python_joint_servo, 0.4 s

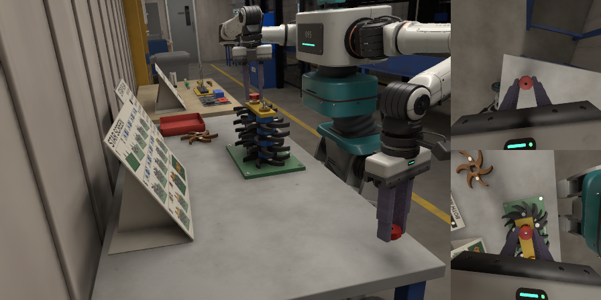R joints 94 16 -77 111 -81 101 -155, 340 -16 1014, 0 0 -100, -95 33 0, 34. L joints 82 108 -98 94 -88 75 -85, 251 632 857, 0 0 -100, 94 33 0, 34. Torso joints 361. Base. Camera 657 1160 1272, -16 -92 -35, -98 20 -8
right.servo_j([1.644, 0.285, -1.352, 1.942, -1.419, 1.768, -2.700])
right.gripper.move(0.034)
left.servo_j([1.440, 1.882, -1.704, 1.640, -1.544, 1.309, -1.478])
left.gripper.move(0.034)
torso.move(0.361)
base.move(0.000, 0.000, 0.000)

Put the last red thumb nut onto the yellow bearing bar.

right.servo_j([1.653, 0.290, -1.360, 1.949, -1.413, 1.758, -2.488])
right.gripper.move(0.024)
left.servo_j([1.440, 1.883, -1.704, 1.641, -1.545, 1.309, -1.478])
left.gripper.move(0.000)
